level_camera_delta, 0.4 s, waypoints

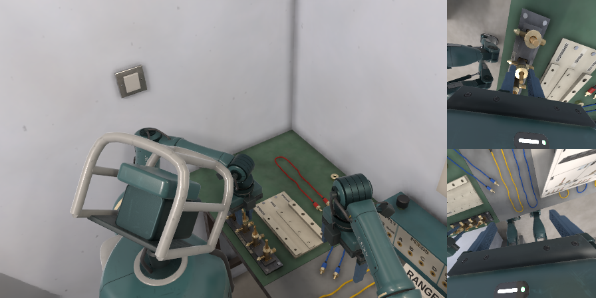R 200 829 594, 0 100 0, 39 0 -92, 110. L -18 1020 889, -1 100 -1, 84 1 54, 25. Base. Camera 1096, -5 64 77, 100 8 0

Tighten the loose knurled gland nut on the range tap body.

R500500500 L500500499498603499490 B500500500
